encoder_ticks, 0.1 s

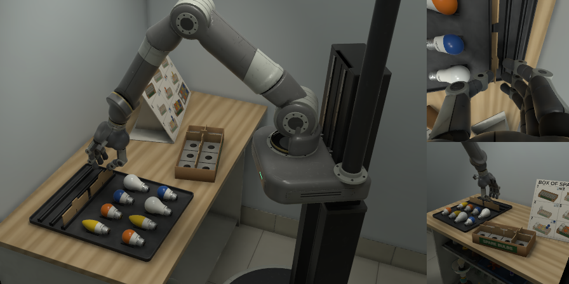R joints 16 44 -8 106 13 14 -11, 628 -255 110, 29 -16 -94, 83 -46 33, 14, tips 0 -20 176, 30 18 178, 0 17 178, -30 17 178. Torso joints 809. Base. Camera 455 1196 1160, -11 -82 -56, -99 12 3
2235,2547,1952,3250,2192,2207,1919,14,0,-20,176,30,18,178,0,17,178,-30,17,178,809,0,0,2048

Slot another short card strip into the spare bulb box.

2237,2567,1949,3216,2180,2250,1910,14,0,-20,176,30,18,177,0,17,177,-30,17,178,809,0,0,2048
